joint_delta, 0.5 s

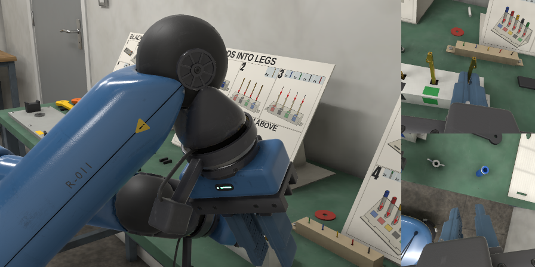R joints 15 -4 136 2 -107 -43, 439 -301 159, 43 -8 -90, 43 -86 28, 22. L joints -51 18 72 -60 -59 74, 572 -134 71, 90 6 -42, 7 -100 1, 4. Torso joints 672. Base. Camera 153 -605 416, 52 80 -30, 84 -54 0

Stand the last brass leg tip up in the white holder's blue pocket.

R500500499500500500500 L500503489499502503518 B500500500
